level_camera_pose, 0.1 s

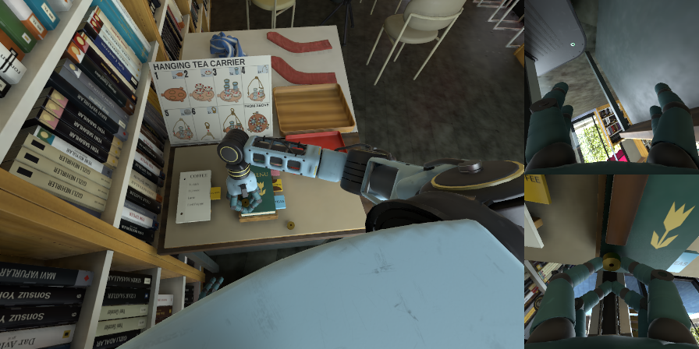R -49 652 261, 9 94 -33, 96 0 26, 19, tips 19 -17 130, 19 17 131, -19 5 127, -19 -5 127. L -137 880 11, 52 66 54, -30 -46 84, 112, tips 19 66 131, 19 -66 131, -19 -66 131, -19 66 131. Base. Head -27 60. Camera 1529, 0 87 50, 100 0 0
R488663315509594467596500526019t500500500i500500500m500500500r500500500 L466720253552566554470454584112t500500500i500500500m500500500r500500500 B500500500 E500500

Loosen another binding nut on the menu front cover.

R488663316511594468595500532004t500527486i500459473m500474481r500526480 E500499
